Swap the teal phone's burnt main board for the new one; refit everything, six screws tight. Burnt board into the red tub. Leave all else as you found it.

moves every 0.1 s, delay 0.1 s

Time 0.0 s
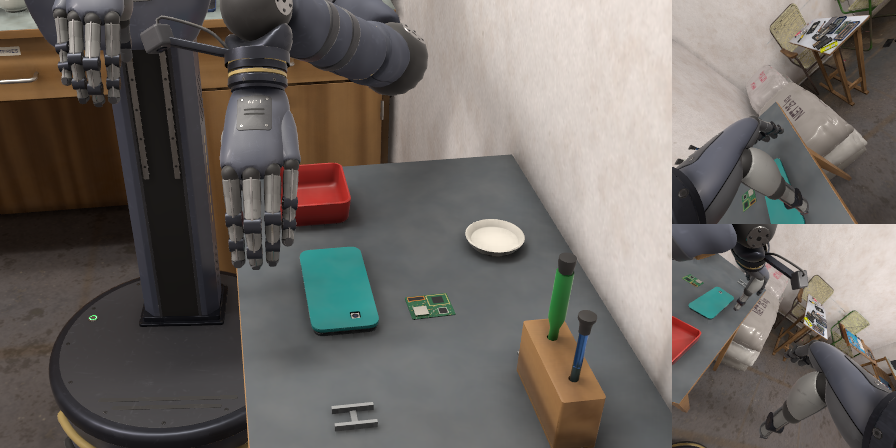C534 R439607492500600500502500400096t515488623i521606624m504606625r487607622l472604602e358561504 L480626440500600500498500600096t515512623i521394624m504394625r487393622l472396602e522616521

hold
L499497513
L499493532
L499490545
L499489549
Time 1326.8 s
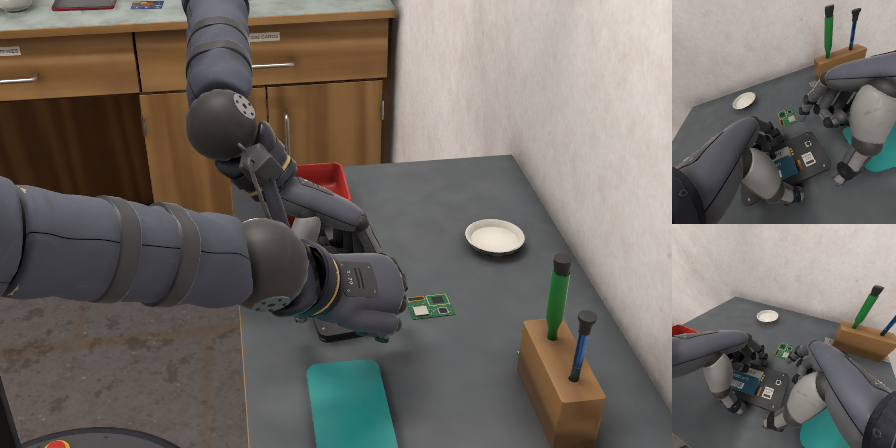C534 R506643426487584553597500523058t515497624i515597625m506544575r490540566l479539559e430565356 L503649439508594466403499476053t515499624i515407625m506456574r490460566l479461560e463584527

hold
hold
Lt500492500i500506500
Lt500489500
Lt500490500i500506500
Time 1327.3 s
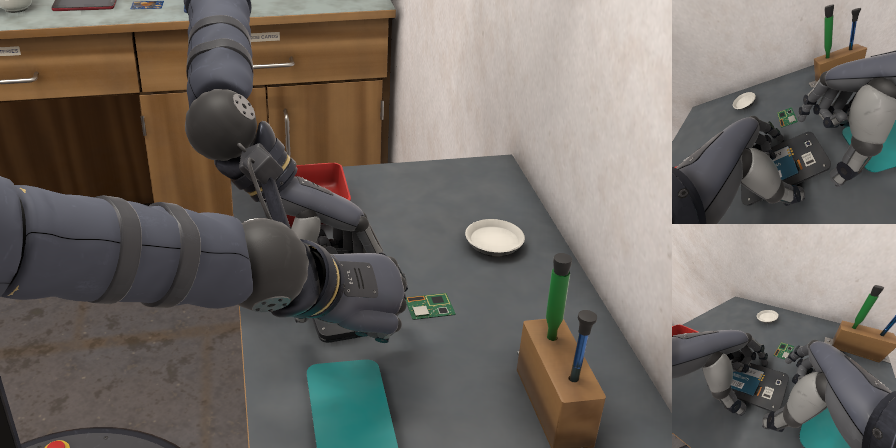C534 R506643426487584553597500523058t515497624i515597625m506544575r490540566l479539559e430565356 L503649439508594466403499476051t515499625i515409625m506456574r490460566l479461560e464583527

Lt500496500i500506500
hold
Lt500494500i501509500m500500497r500500498l500500498
Lt500489500i501512500r500500497
Lt500488500m500500497l501500497
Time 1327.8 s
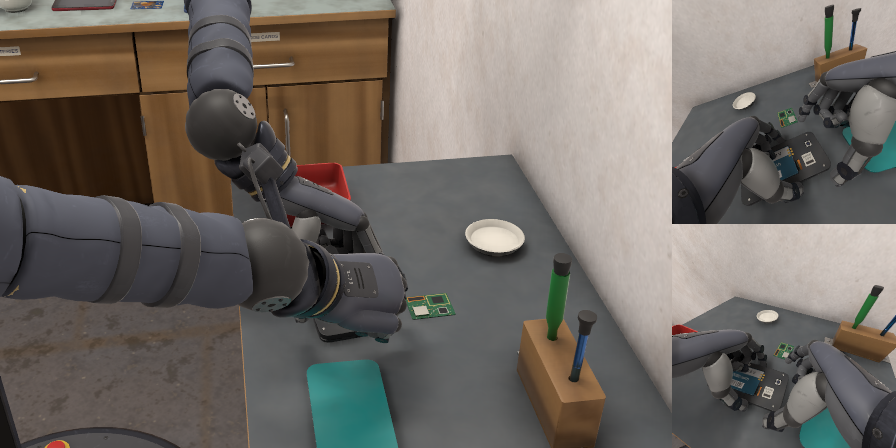C534 R506643426487584553597500523058t515497624i515597625m506544575r490540566l479539559e430565356 L504649439508594466403499476044t516494624i515415625m506456573r490460565l479461559e464583527

Lt500486500i501512500m500500497r500500497
Lm500500497r500500497l501499497
Lt500487500m500500497
Li500512499m500500497r500500497l500500498
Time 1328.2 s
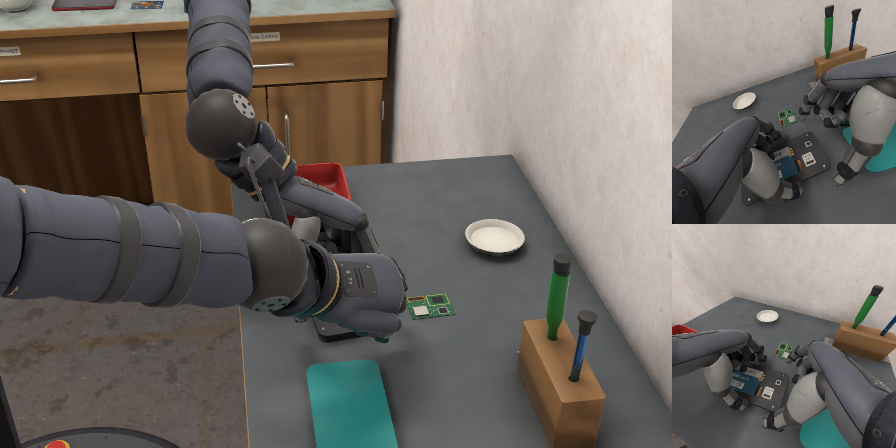C534 R506643426487584553597500523058t515497624i515597625m506544575r490540566l479539559e430565356 L503649439508594466403500476043t516493625i516415626m506456569r490460561l479460555e464583527

Lm500500497r500500497l500500498
hold
Lm500500497r500499498l500499498
hold
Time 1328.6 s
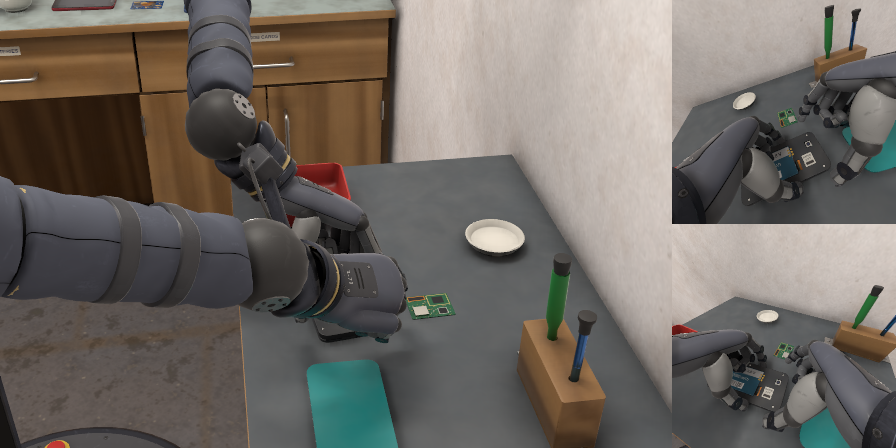C534 R506643426487584553597500523058t515497624i515597625m506544575r490540566l479539559e430565356 L503649439508594466403500476043t515493625i515415625m506456565r491460558l479460553e464583527

hold
Lm500499498r499499499l500499499
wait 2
L500499500r500499499
L500498500
L500497500
L500496500
hold
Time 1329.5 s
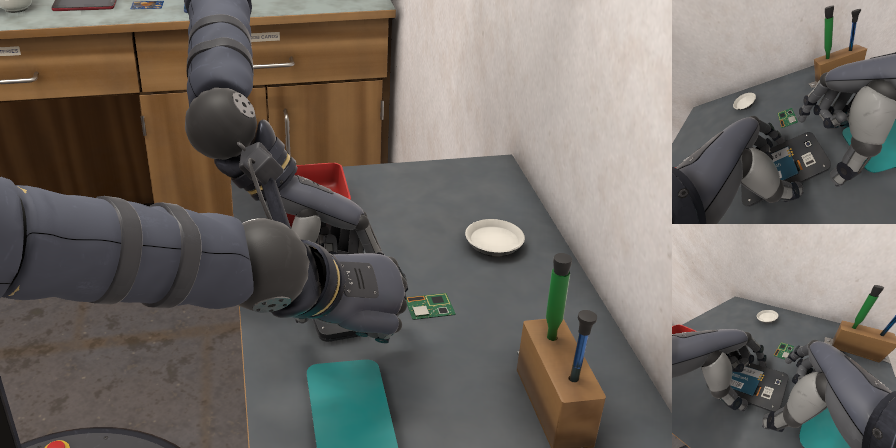C534 R506643426487584553597500523058t515497624i515597625m506544575r490540566l479539559e430565356 L503648439508594466403500476043t515493625i515415625m506455563r490458556l478458551e464583527

L500498500
hold
hold
hold
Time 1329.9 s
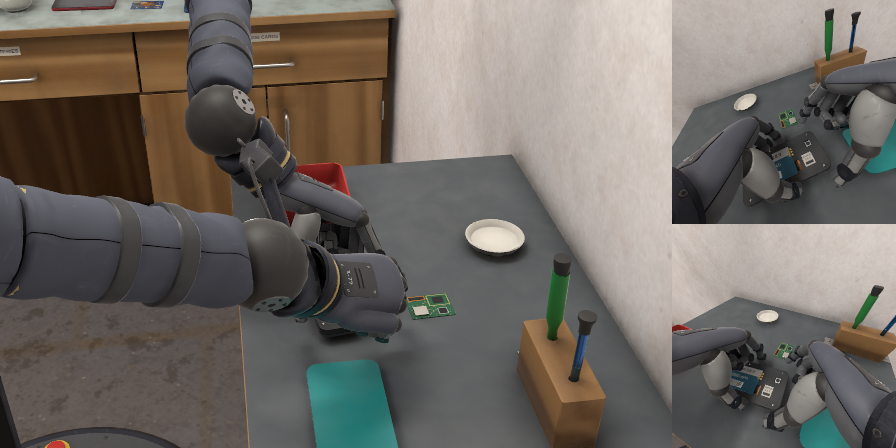C534 R506643426487584553597500523058t515497624i515597625m506544575r490540566l479539559e430565356 L504648439508594466403500476043t515493625i515415625m506455563r490458556l478458551e464583527

hold
hold
R499506505t500504501i500496501m500500499
R499512510500500499500t501513501i501487501m500500498r500500498l500500499
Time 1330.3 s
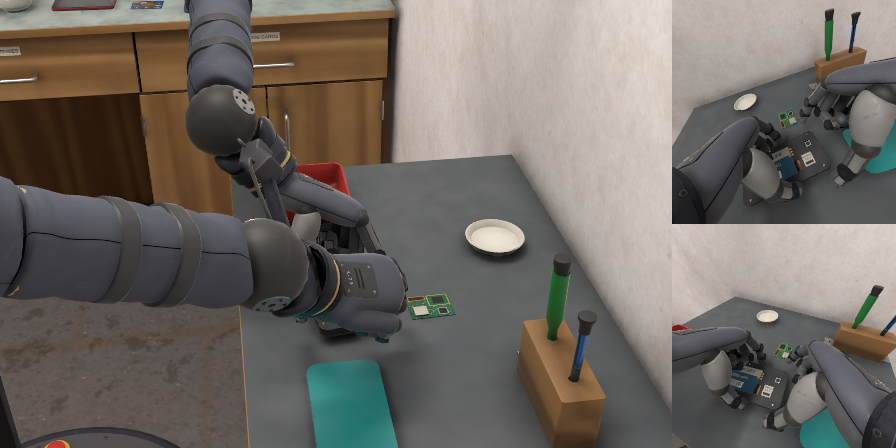C534 R506643426487584553597500523058t515497624i515597625m506544575r490540566l479539559e430565356 L504648439508594466403500476043t515493625i515415625m506455563r490458556l478458551e464583527

R499513508t500505501i500496501m500500499r499500500l500499500
R500510503t501513501i501487501m500500498r500500498l500500499
R500505501t500495499i500505499m500500501r500500501l500500501
hold
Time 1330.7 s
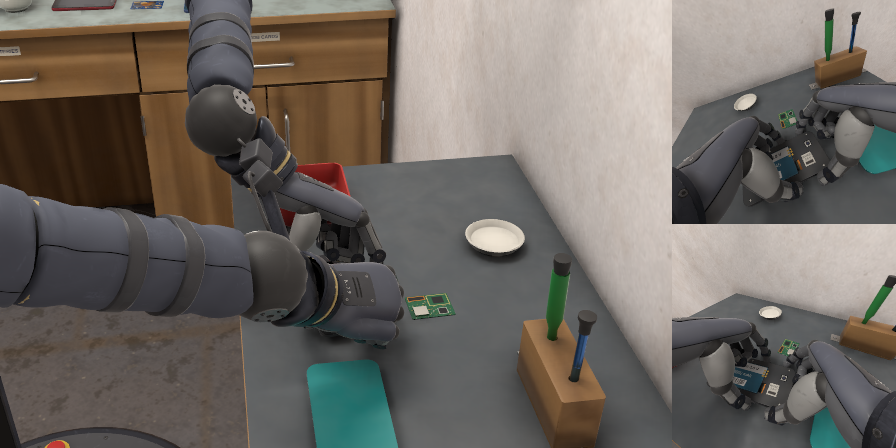C534 R506648429488584553597500523044t515506626i515586627m506544573r490540565l479539559e431568359 L504648439508594466403500476043t515493625i515415625m506455563r490458556l478458551e464583527

Rt500502500i500500499m500500501r500500501
Rt500498499i500503499m500500501r500500501
R499500500
R499501500
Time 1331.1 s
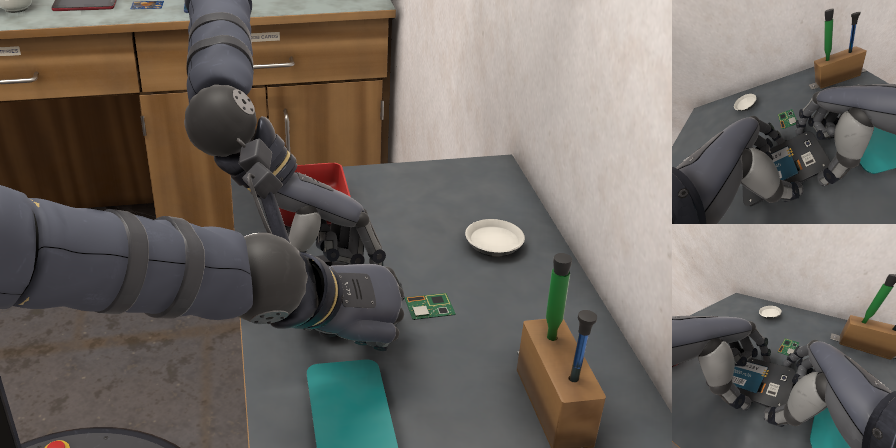C534 R506648428488584553597500523048t516504625i515590625m506543574r490540566l479539560e431568359 L504648439508594466403500476043t515493625i515415625m506455563r490458556l478458551e464583527

hold
Rt500499500
hold
R500500500
hold
Rt500504500i500495500
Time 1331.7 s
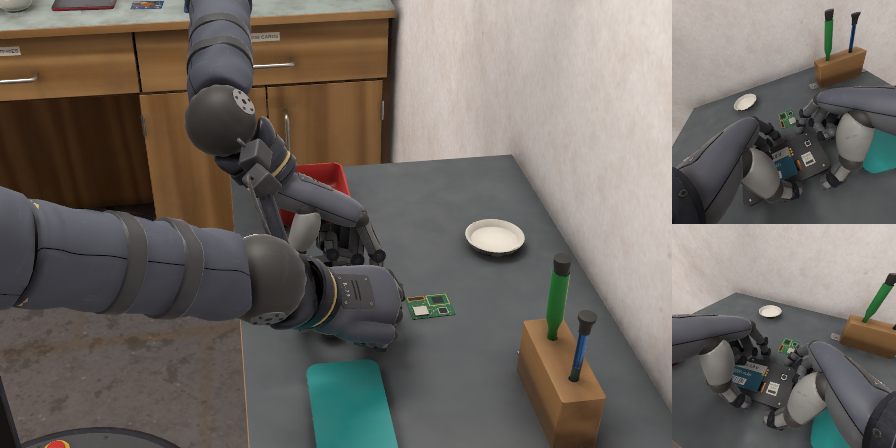C534 R506648428488584553597500523052t515501624i515593625m506543575r490540566l479539560e431569359 L504648439508594466403500476043t515493625i515415625m506455563r490458556l478458551e464583527

Rt500507500i500493500
Ri500493500
Rt500506500i500493500
Rt500502500i500497500
Rt500506500i500493500m500500499r500500499l500500499
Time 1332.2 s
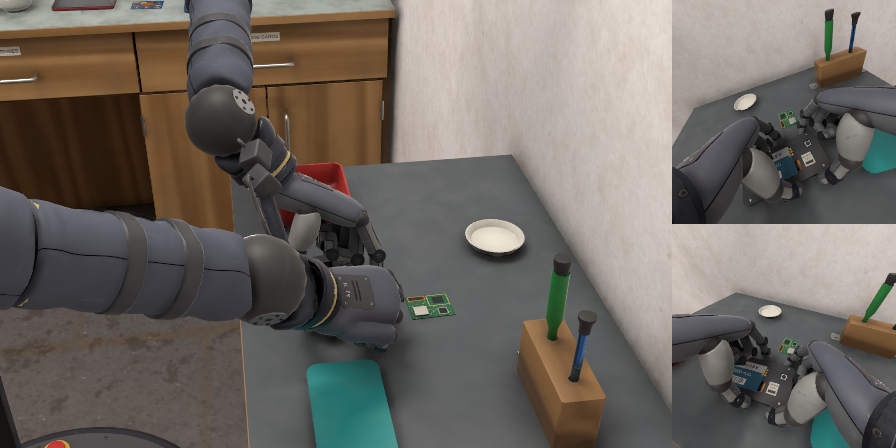C534 R506648428488584553597500523044t515506624i515586625m506543575r490540566l479539560e431569360 L504648439508594466403500476043t515493625i515415625m506455563r490458556l478458551e464583527

Rt500511500i500489500m500500497r500500497l500500497
Rt500512500l501500497
Rt500512500i501488500m500500497r500500497
Rm500500497r500500497l501501498
Rm500500497r500500497l501500498
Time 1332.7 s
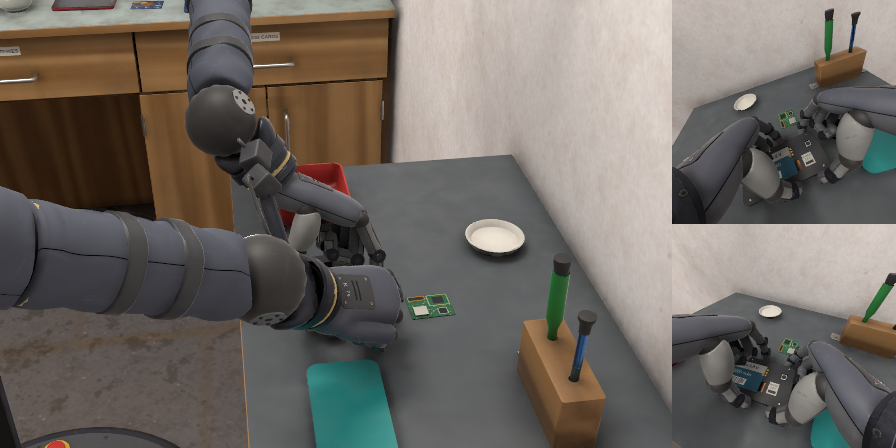C534 R506648428488584553597500523042t515507624i515585625m506544570r490540562l479540556e431569360 L504648439508594466403500476043t515493625i515415625m506455563r490458556l478458551e464583527

Rm500500497r500500497l500500498
Rm500500497r500500497l500500498
hold
Rm500500497r500501497l500501498
hold
Rt501512500m500500497l500501498
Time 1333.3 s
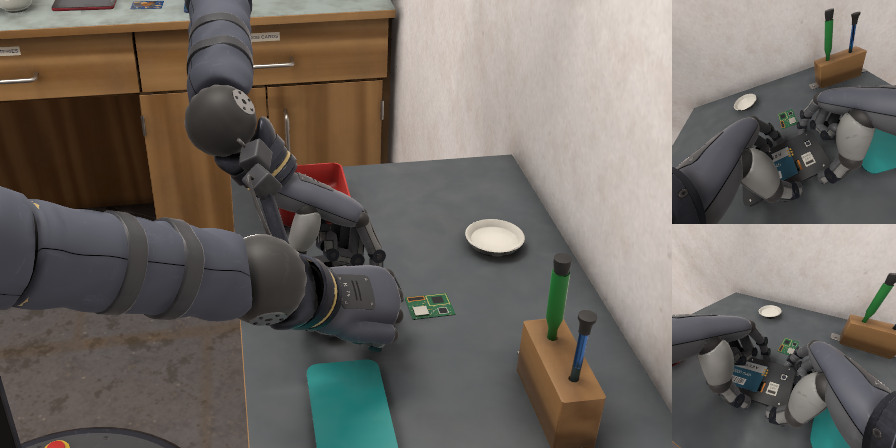C534 R506648428488584553597500523042t515507624i515585625m506544566r491540558l479540553e431569360 L504648439508594466403500476043t515493625i515415625m506455563r490458556l478458551e464583527

hold
Rm500501498r499501499l500501499
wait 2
Rr500502499 Lt500492500i501507500
Lt500499500i500501500
Lt500501500i500499500
Lt500503500i500498500
Lt500504500i500497500
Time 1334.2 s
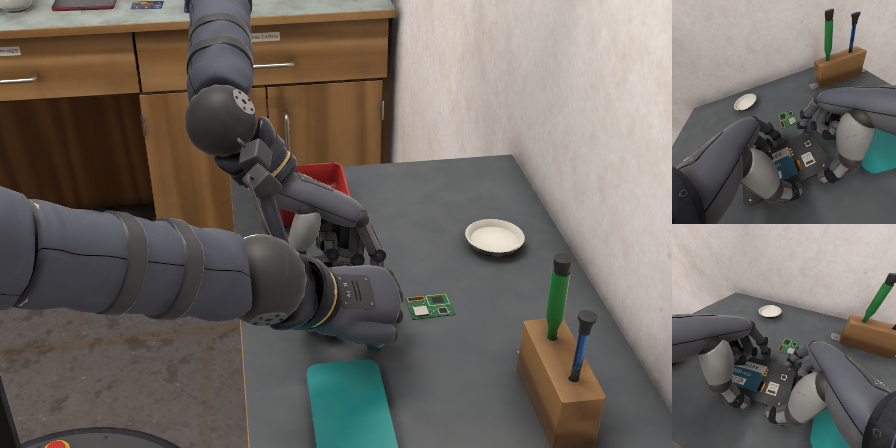C534 R506648428488584553597500523043t515507624i515585625m506545563r490543556l478542551e431569359 L504648439508594466403500476045t515495625i515414625m506455563r490458556l478458551e464583527

Lt500506500i500492500m500500502r500501501l500501501
Lt500510500i500488500m500501506r500501502l500502504
Lt500507500m500502507r500501506l500501503
Lm500501507r500501505l501502504
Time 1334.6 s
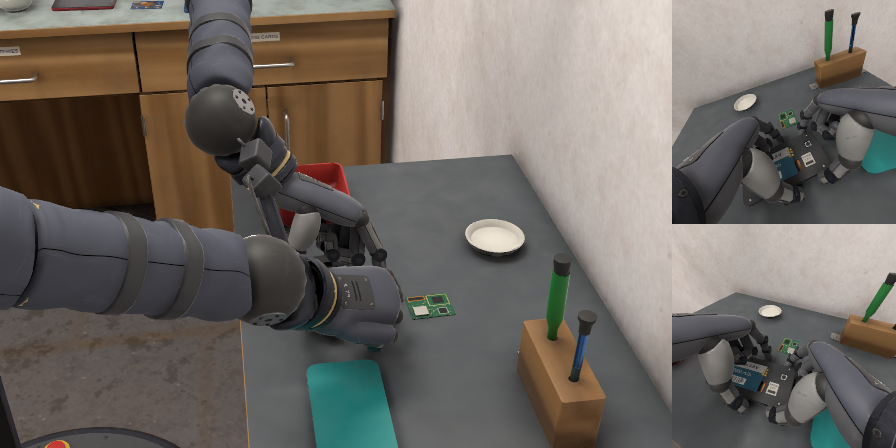C534 R506648428488584553597500523043t515507624i515585625m506545563r490543556l478542551e431569360 L504648439508594466403500476059t515504625i515403625m506456566r490459558l478460553e464583527

Lm500500506l501501504
Lr500500502l501501504
Lr500500502
Lm500500501r500500502
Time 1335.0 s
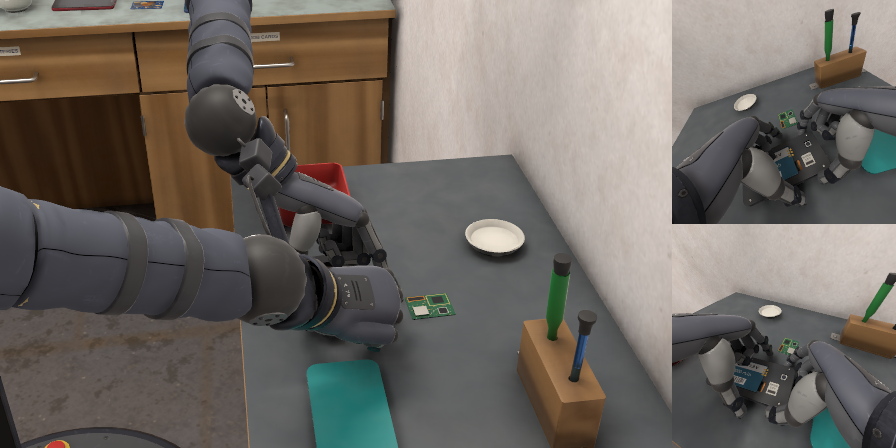C534 R506648428488584553597500523043t515507624i515585625m506545563r490543556l478542551e431569360 L504648439508594466403500476061t515505625i515401625m506457573r490460563l479461558e464583527

Lm500500501r500500502l500500501
Lr500500502
L500497501
L500491503
L500484503
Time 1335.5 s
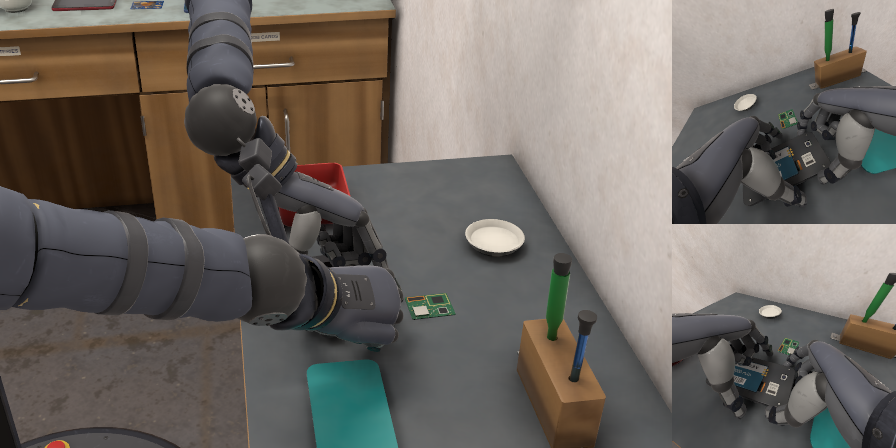C534 R506648428488584553597500523043t515507624i515585625m506545563r490543556l478542551e431569360 L504647439508594466403500476061t515505625i515401625m506456574r490460566l479461559e464583527

L501480502500500503500
L503481500499500507500
L506488496498500511500e511490499
L508493493498500515500
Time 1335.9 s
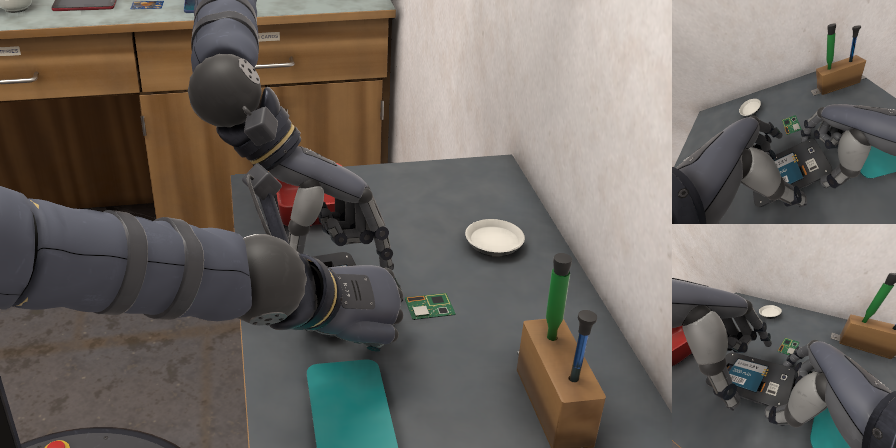C534 R506648428488584553597500523043t515507624i515585625m506545563r490543556l478542551e431569360 L504640440503594466403495476062t515505625i515401625m506456574r490460566l479461559e466581530

L509496492498501517500
L509497492497501517500
L508497492497500517500
L506497493497500514500
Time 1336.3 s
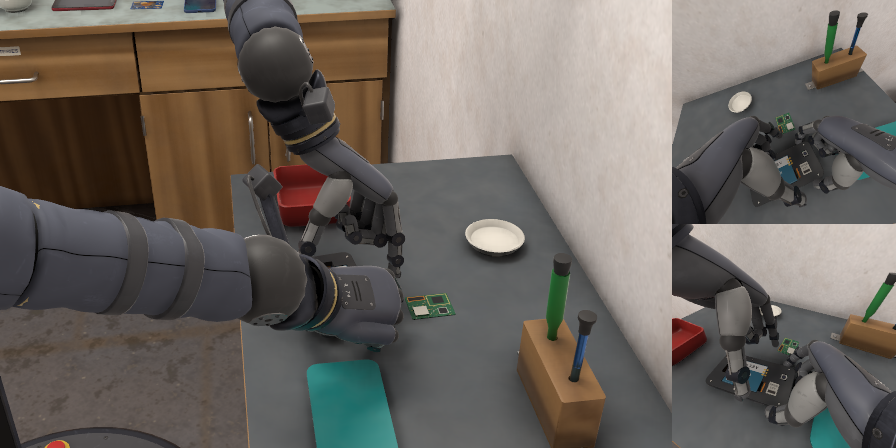C534 R506648428488584553597500523043t515507624i515585625m506545563r490543556l478542551e431568360 L507638437481591463407472478062t515505625i515401625m506456574r490460566l479461559e470577527

L503498496
hold
L500500501500500500500
L500500501
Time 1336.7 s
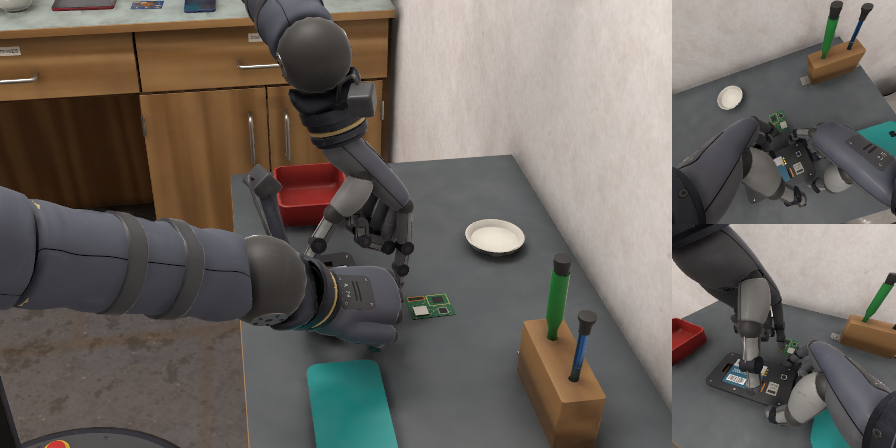C534 R506648428488584553597500523043t515507624i515585625m506545563r490543556l478542551e431568360 L508637434470587461411460479062t515505625i515401625m506456574r490460566l479461559e472576524

hold
Lt502499500i501498500
Lt526484501i502490497m499500511r500501504l500500501
Lt552456491i506473487m498479541r499496528l500500512
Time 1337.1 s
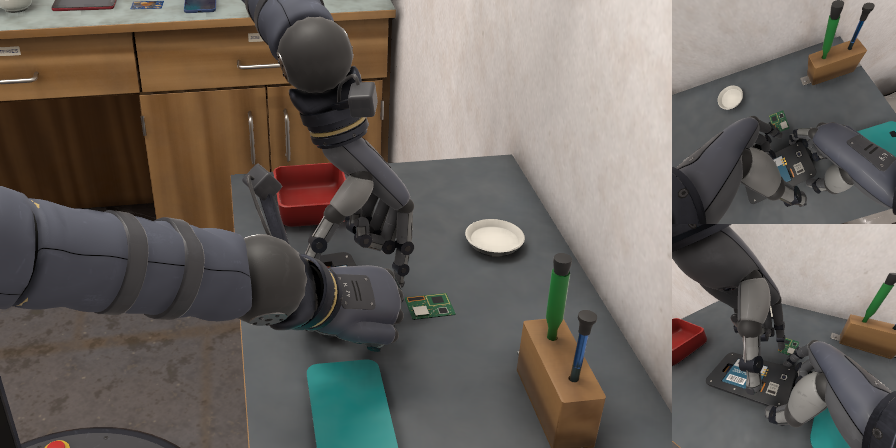C534 R506648428488584553597500523043t515507624i515585625m506545563r490543556l478542551e431568360 L508637434470587461411459479060t520502625i516398625m506457576r490460566l479461560e472576524

Lt557429472i509465479m497430549r494459553l494485536
Lt528416455i509468477m499397520r492406536l483444541
Lt491427455i506482485m500413492r492401505l480422518
Lt482443464i503493493m501456480r498432479l483433493
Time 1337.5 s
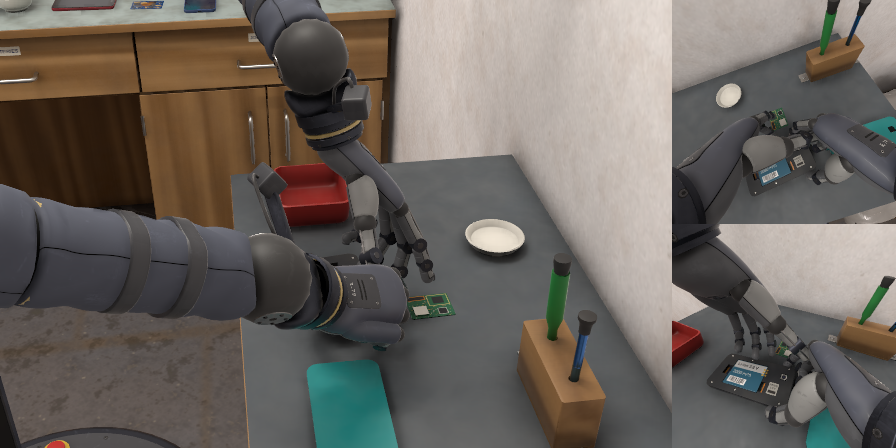C534 R508647427488584553597499522043t515507624i515585625m506545563r490543556l478542551e431568360 L506638434469587462411459480057t576441604i524362603m504376623r483399622l468432604e471576524

Lt486466476i501501500m501490492r500476482l494471487
Lt482480491i495518515m500514509r501499499l500492493
Lt479495497i491549527m499558517r502532518l503512507
Lt471509497i491577524m500594491r505582511l510550510
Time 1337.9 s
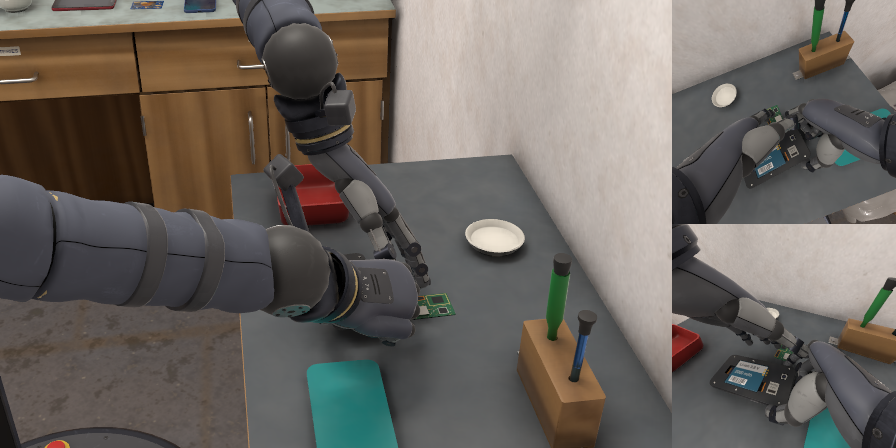C534 R509646428485583553597503524042t515508625i515586625m506545563r490543556l478542551e433568360 L504638433469587463410460484044t572423595i523368608m504361614r482359602l459384591e471576524

Lt462520489i496576510m502585458r507596471l517575485
Lt460525481i500548499m504547451r506569452l515562463
Lt476521487i501520496l512529460
Lt488512494i501506498m500502491l505504478
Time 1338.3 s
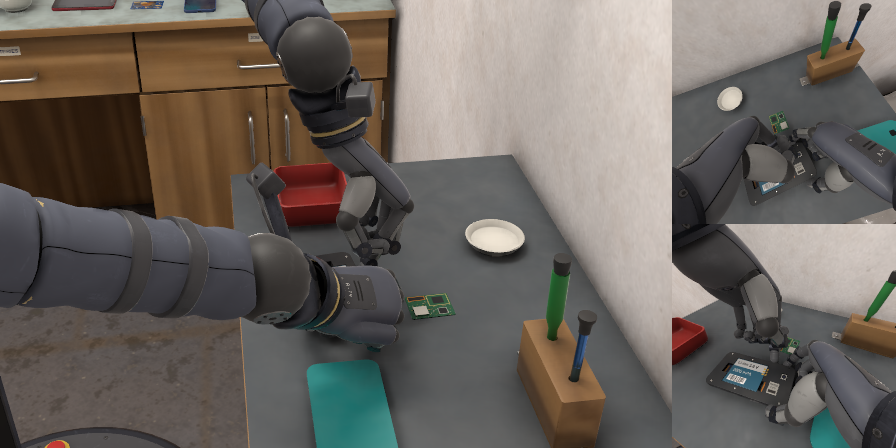C534 R506648428486584553597501524042t515508625i515586625m506545563r490543556l478542551e431568360 L508637435470587461411460480000t531447586i517448626m506455580r490459578l476460573e472575524

Lt496503497m500501497r500501494
L501502499t498502499i500501500r500499495l501500497
L503507495t499501498
L504512493t499500497l500500499
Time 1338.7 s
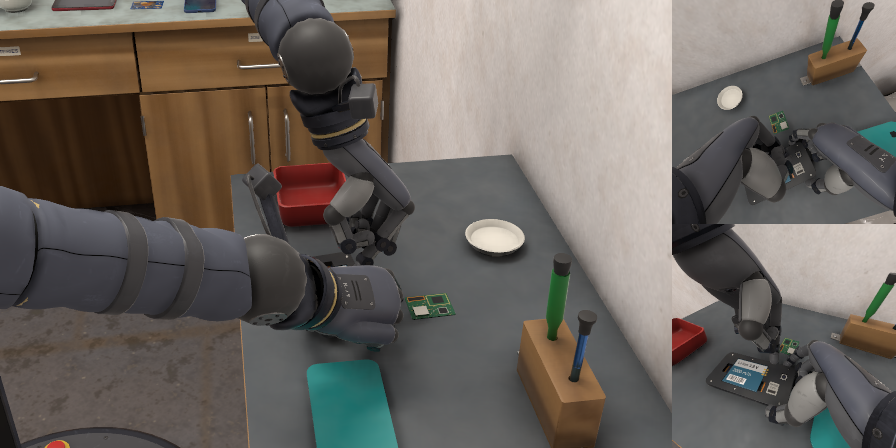C534 R506648428488584553597500523042t515508625i515586625m506545563r490543556l478542551e431568360 L509638434470587461411459479000t523457583i517452624m506457575r490460567l478461560e472576522

L503513493t499500498i500499500e502497490
L502511494t498499498e504495492
L502509496e503495493
L500508497i500498501e502497494
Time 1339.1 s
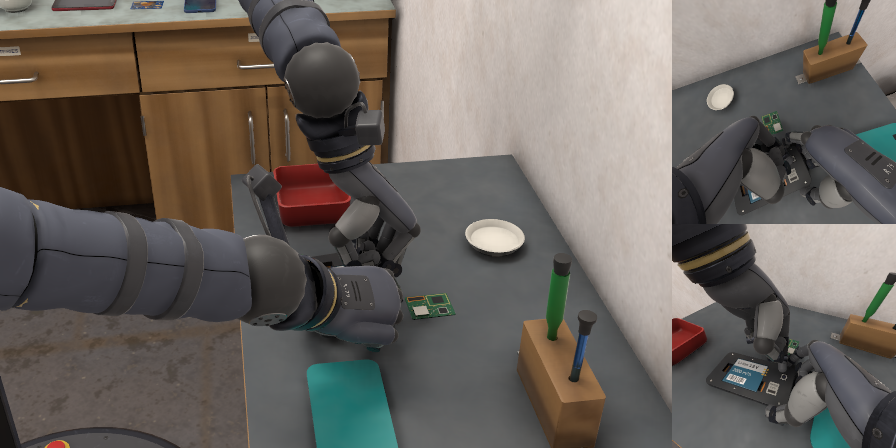C534 R506648428488584553597500523042t515508625i515586625m506545563r490543556l478542551e431569360 L510643431470587461411459479000t522456581i518454624m506457574r490460566l478461559e472575519

L500504499i500498501
L500501500
hold
hold
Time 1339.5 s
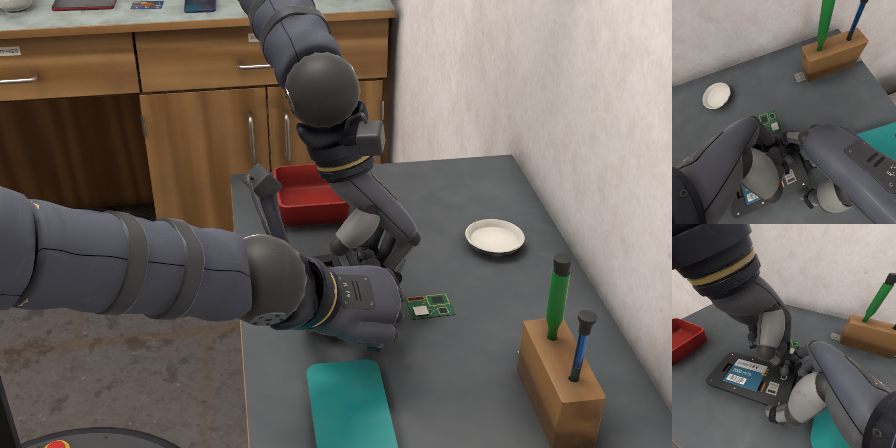C534 R506648428488584553597500523042t515508625i515586625m506545563r490543556l478542551e431569360 L510644430470587461411459479000t521456580i518452625m506457574r490460566l478461559e473574518

L499501500
L498502500e503497500
L498503500e505495500
L500503501e504495500
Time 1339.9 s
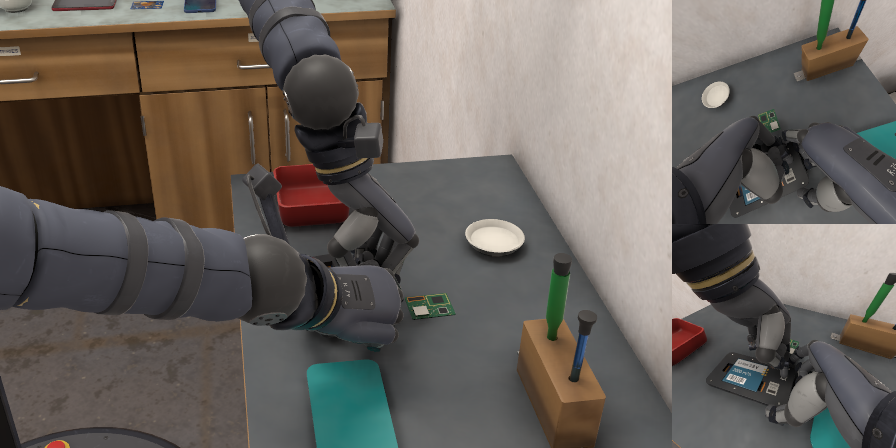C534 R506648428488584553597500523042t515508625i515586625m506545563r490543556l478542551e431569360 L509645430470587461411460479000t521456580i518452625m506457574r490460566l478461559e473573518

L500502501
hold
L499500500i499499500
hold
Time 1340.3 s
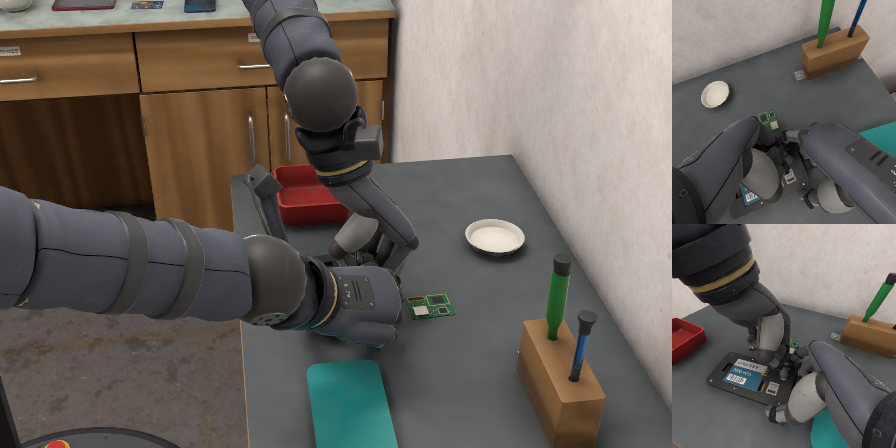C534 R506648428488584553597500523042t515508625i515586625m506545563r490543556l478542551e431569360 L509646431470587461411460479000t521456580i518453624m506457574r490460566l478461559e474572518

Rt501515499i501485499
Rt502526497i502474497m500500501r500499501l500500501
Rt503536493i503464493 Li499498501
Rt503537493l501500500
Rr500501499l500500499
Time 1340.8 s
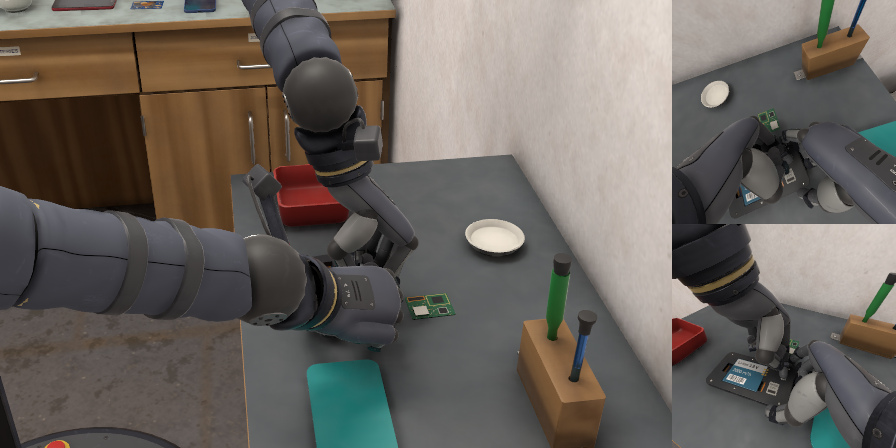C534 R506648428488584553597500523041t515509625i515585625m506545564r490542557l478542552e431569360 L509646430470587461411459479000t521456580i517452624m506457574r490460566l478461559e474572518

Ri504464493m500500499 Li499500500
hold
hold
R500499500 L500501500i500499500
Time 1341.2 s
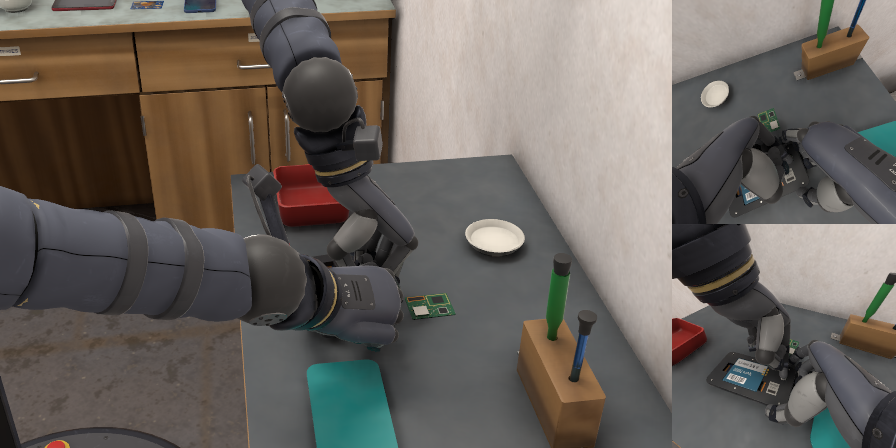C534 R506648428488584553597500523041t515509625i515585625m506545563r490543556l478542551e431569360 L509646430470587461411459479000t521456580i517452624m506457574r490460566l478461559e474572518

R500498500
L500501500
hold
Li499497501
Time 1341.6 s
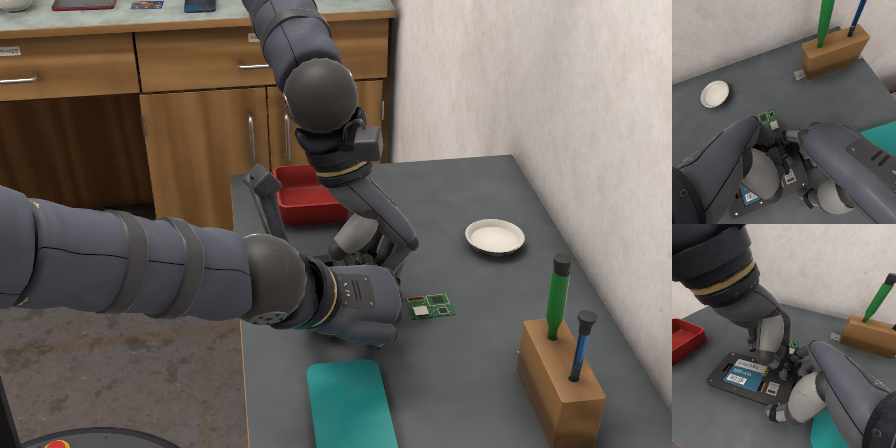C534 R506648428488584553597500523041t515509625i515585625m506545563r490543556l478542551e431568359 L509646431470587461411460479000t521456580i518455624m506457574r490460566l478461559e474572517

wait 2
Li499496501
hold
L500502500i499496501
R500498500
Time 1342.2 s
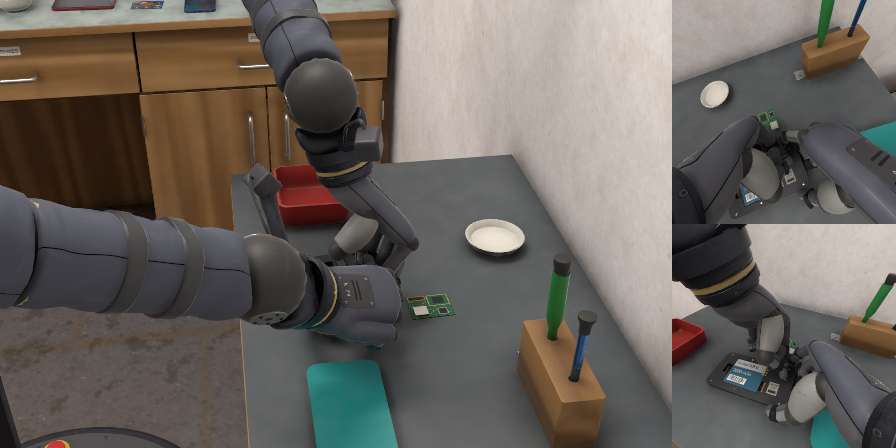C534 R506648428488584553597500523041t515509625i515585625m506545563r490543556l478542551e431568360 L509646430470587461411459479000t521456580i518454624m506457574r490460566l478461559e474572517

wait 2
Li499494502
hold
L499502501
R500498500 Li498493502
L500503501i498492502
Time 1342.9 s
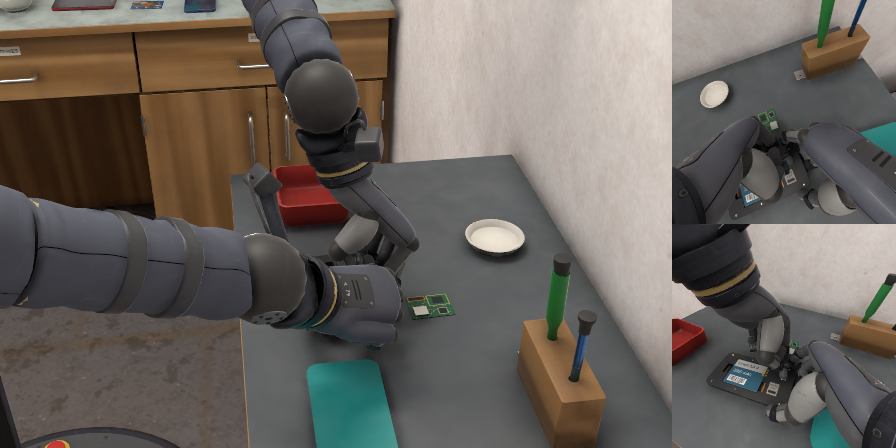C534 R506648428488584553597500523041t515509625i515585625m506545563r490543556l478542551e431568359 L509646430470587461411459479000t521456580i518454624m506457574r490460566l478461559e474572517

R500497500
hold
hold
hold
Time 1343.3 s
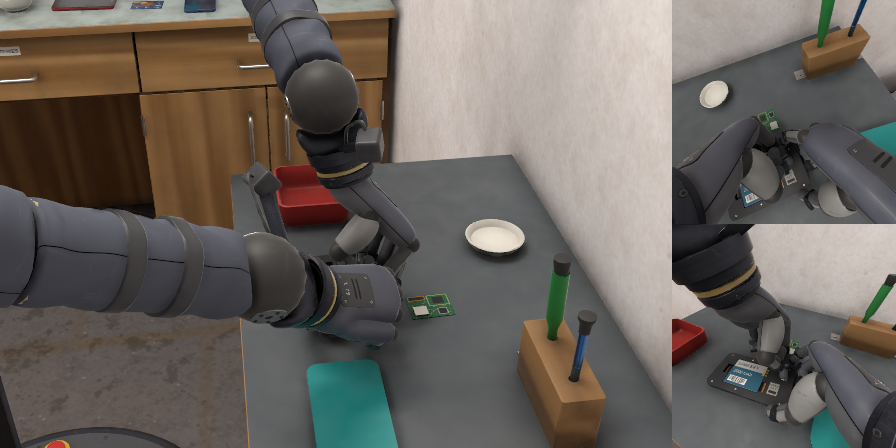C534 R506648428488584553597500523041t514509625i515585625m506545563r490543556l478542551e431568359 L509646430470587461411459479000t521456580i518455623m506457574r490460566l478461559e474572517

L499503501
L499504502i498491503
hold
Li498490503
Li498489503
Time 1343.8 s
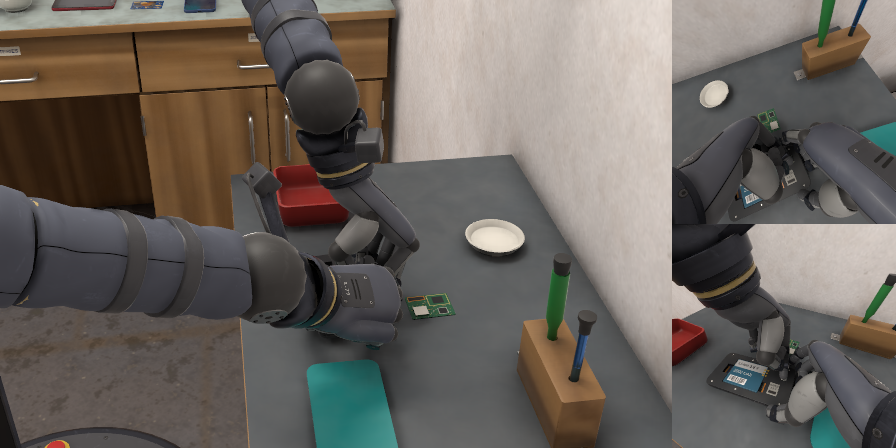C534 R506648428488584553597500523041t514509625i515585625m506545563r490543556l478542551e431568359 L509646431470587460411459479000t521456580i518455624m506457574r490460566l478461559e474572518

Li498488503
L500504501i497487503
R500497500
R500496500 L500505502
Rt506536492i504464492
hold
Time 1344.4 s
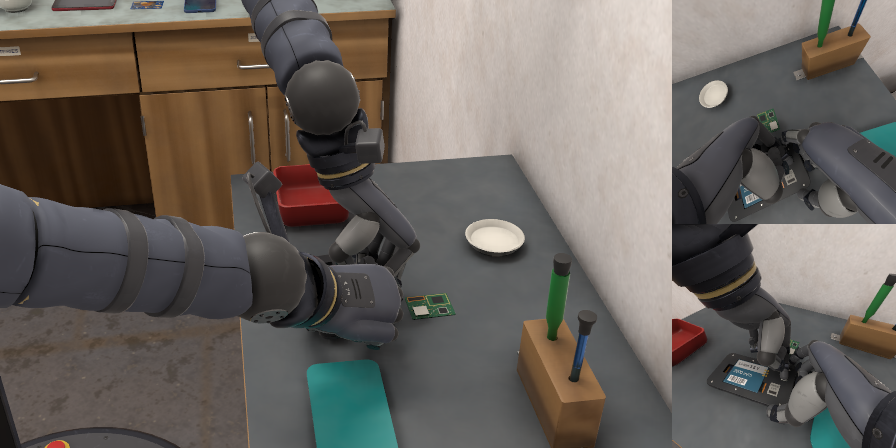C534 R506648428488584553597500523041t513509625i514585625m506545563r490543556l478542551e431568359 L510646430470587460411459479000t521456580i518455624m506457574r490460566l478461559e474572517

hold
hold
Rt505535493i504464493 L499506502i497486504
R501496500t505533494i504466494
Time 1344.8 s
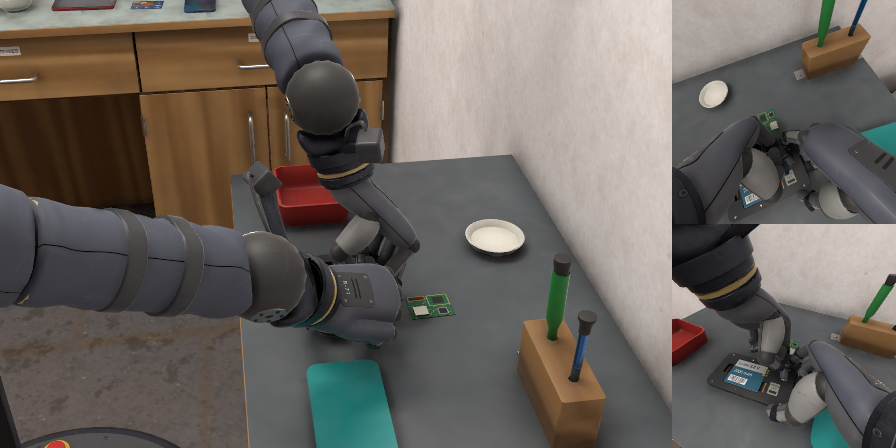C534 R506648428487584553597500523041t514509624i514585625m506545563r490543556l478542551e431568359 L510646431470587460411459479000t521456580i518455623m506457574r490460566l478461559e474572517

Rt505531494i504468494 L499506502i497485504
Rt502525496i503477496
Rt501517498i502484498 L499506501
Rt500511499i501489499
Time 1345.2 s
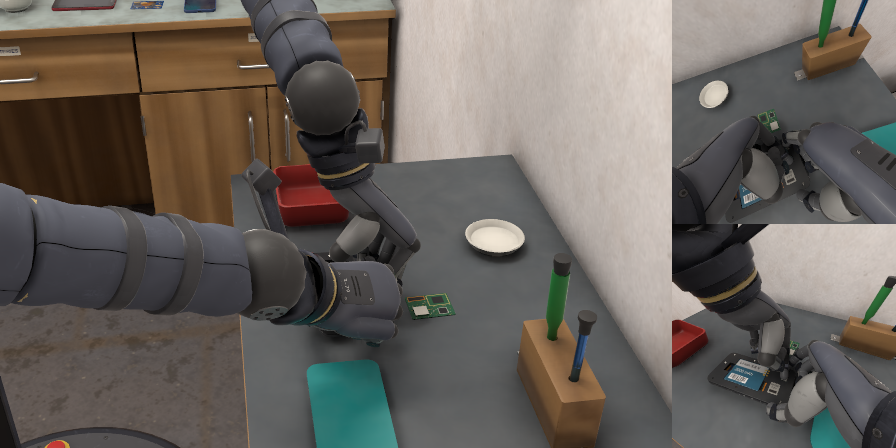C534 R506647429488584553597500523037t515511624i514581626m506545563r490543556l478542551e431568359 L510647431470587460411460479000t521456580i517454624m506457574r490460566l478461559e474572517

Rt501508500i501493500 Li497486503
Ri501492499
Rt501503500i501496500 Li497487503
Rt501500500i501498500
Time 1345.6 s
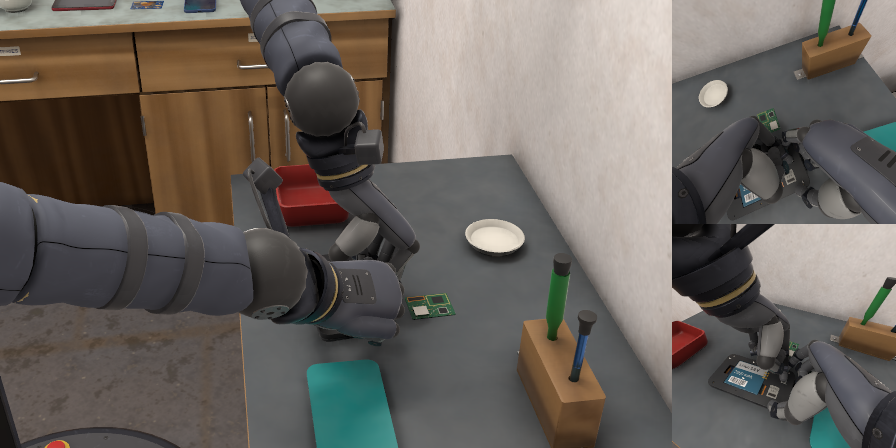C534 R506647428488584553597499523032t514515625i514579626m506545563r490543556l478542551e431568359 L509647431470587460411460479000t521456580i517453624m506457574r490460566l478461559e473573517

Rt501498500i501500500m500500502r500499502l501499501 Li497486503
Rm500500503l501499502
Rt500497500i501502500m500497509r500496507l501497506
Ri500502500m500498508r500498508l501498507
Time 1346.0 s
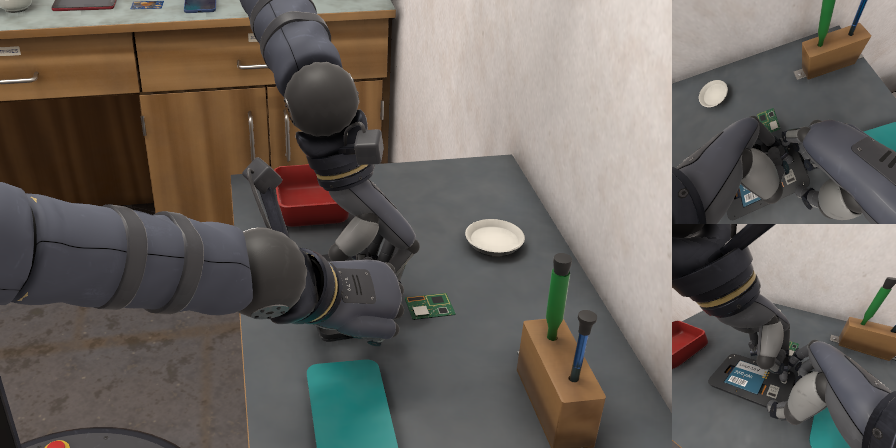C534 R506647428488584553597500523033t515514625i515580625m506544565r490542558l478541552e431568359 L509647431470587460411460479000t521456580i517452624m506457574r490460566l478461559e473573517

Rm500499507
Ri500501500m500501504
Rr500500502l500500501
Rm500501501l500500501
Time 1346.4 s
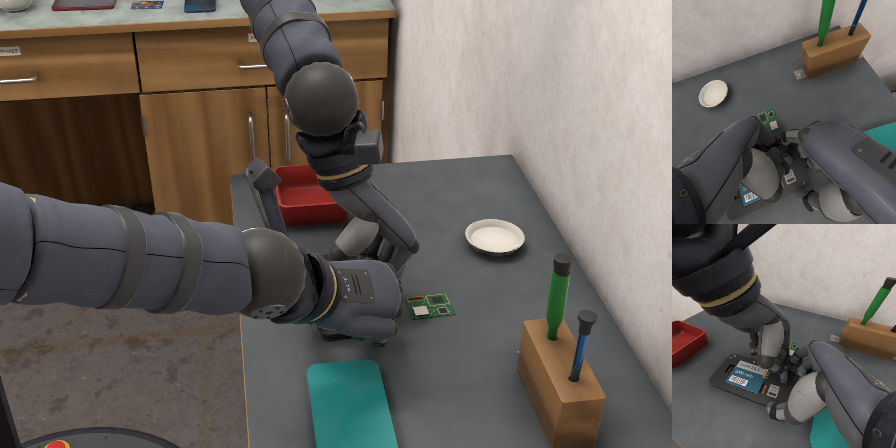C534 R506647428488584553597500523035t515512625i515582625m506543574r490540565l479539559e431568359 L509647431470587460411460479000t521456580i517452624m506457574r490460566l478461559e473573517

hold
hold
hold
hold
